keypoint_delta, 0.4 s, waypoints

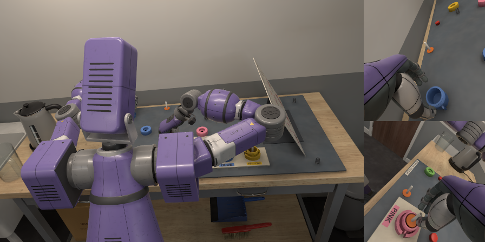R -134 742 850, 0 100 0, -100 0 4, 14, tips 15 32 124, 24 62 125, 7 62 125, -10 40 66. L -381 777 1218, 0 100 0, -88 0 -47, 53, tips 15 -13 124, 24 -81 125, 6 -81 125, -10 -41 66. Base. Camera 855, -7 59 80, 99 12 0

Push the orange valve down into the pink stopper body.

R480493500495500500504500499t500500500i500500500m500500500r500500500 L500500500495501498503501503t500500500i500500500m500501500r500500500 B500500500
